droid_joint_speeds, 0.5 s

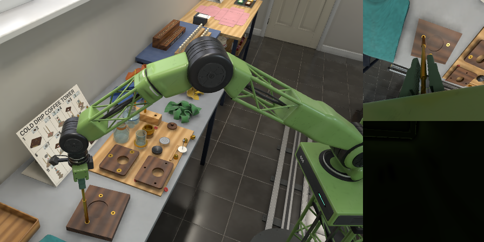R joints -4 58 72 0 49 168, 1051 62 254, 0 0 -100, 27 -96 0, 17. Torso joints 816. Base. Camera 841 824 1189, -12 -77 -63, -99 7 10

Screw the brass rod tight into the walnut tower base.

[0.00, 0.00, 0.00, 0.00, 0.00, -0.92, 0.83, 0.000, 0.000, 0.000, 0.000]
